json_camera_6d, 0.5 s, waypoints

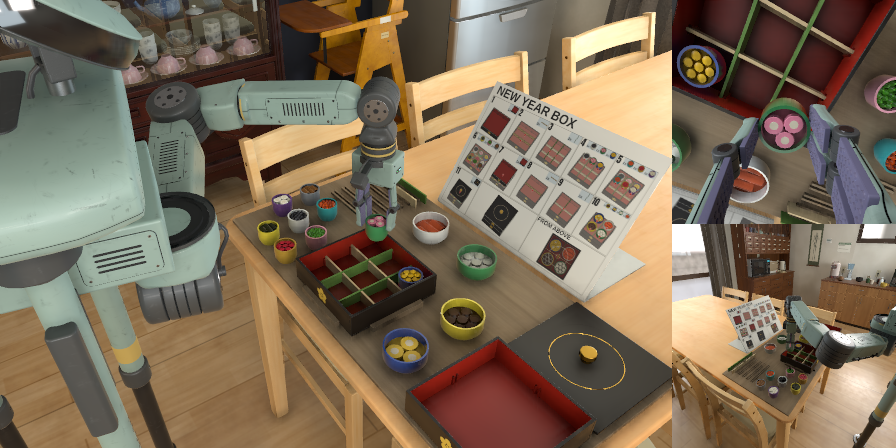R 81 -13 1162, 3 80 61, -86 -29 42, 45. Base. Camera 1523, -3 -80 -60
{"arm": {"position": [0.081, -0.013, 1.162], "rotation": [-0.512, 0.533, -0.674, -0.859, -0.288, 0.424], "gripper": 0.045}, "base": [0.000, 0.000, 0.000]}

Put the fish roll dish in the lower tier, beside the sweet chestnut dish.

{"arm": {"position": [0.107, 0.016, 1.135], "rotation": [-0.511, 0.532, -0.675, -0.859, -0.283, 0.426], "gripper": 0.038}, "base": [0.000, 0.000, 0.000]}
